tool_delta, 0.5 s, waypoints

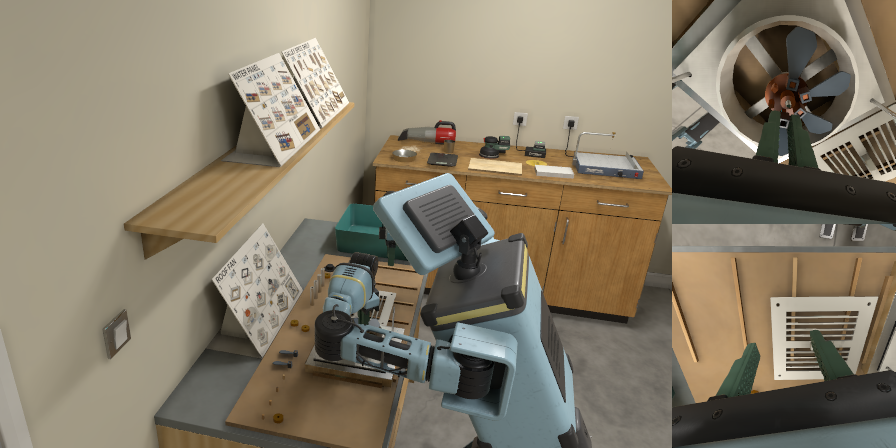R 208 957 1800, -1 100 -2, -3 -2 -100, 60. L 101 1016 1483, 3 100 5, -44 -3 90, 11. Base. Camera 1141, 1 42 91, 100 -2 0

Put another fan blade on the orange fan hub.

R500500500 L501500508500500500515
